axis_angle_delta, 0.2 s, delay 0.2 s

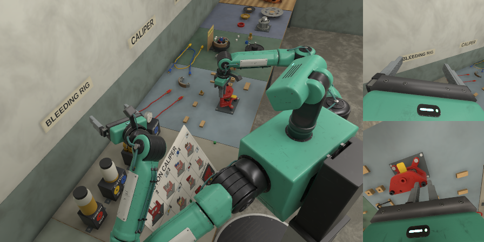R 619 -219 115, 0 0 -100, -38 93 0, 22. L 444 438 499, 99 9 -7, 7 -97 -22, 110. Base. Camera -224 613 1099, 59 -39 -71, -60 -80 -6

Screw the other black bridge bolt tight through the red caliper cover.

right position: 0.0 0.1 0.0; rotation: -0.02 0.03 1.00 2.8
left position: 0.0 0.0 0.1; rotation: 0.53 -0.80 -0.29 0.1
base: 0.0 0.0 0.0
